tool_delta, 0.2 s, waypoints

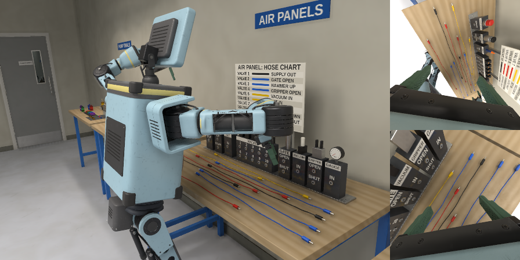R 317 433 1177, 36 93 -9, -22 -1 -98, 110. L -188 133 1731, 33 94 -12, 94 -33 0, 110. Base. Camera 1471, -1 24 97, 100 5 0

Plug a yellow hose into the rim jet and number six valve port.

R499501501500500499500 L539470568498495480500 B500500500
